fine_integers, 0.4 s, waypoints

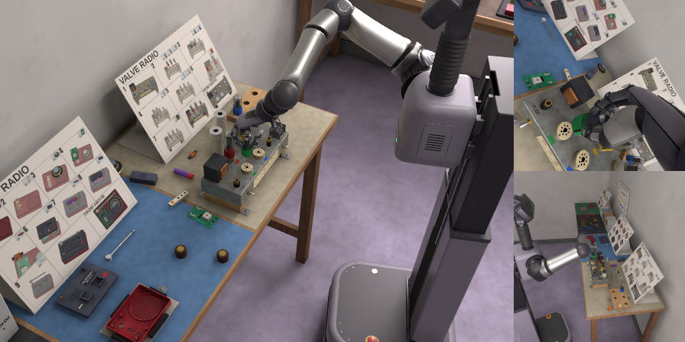R 521 44 191, 0 0 -100, 100 -8 0, 20, tips 13 22 104, 20 54 105, 6 55 105, -9 36 47. Base. Camera 311 1227 1289, 11 -70 -71, -99 -16 1
52073,4377,19120,-23041,-21275,18,2028,1289,2178,10424,1974,5405,10477,582,5527,10507,-850,3566,4723,0,0,0

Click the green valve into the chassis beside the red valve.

52000,4375,16053,-22896,-21456,19,534,1495,4472,9632,1810,4340,10103,523,4433,10039,-848,3569,4716,4,2,2
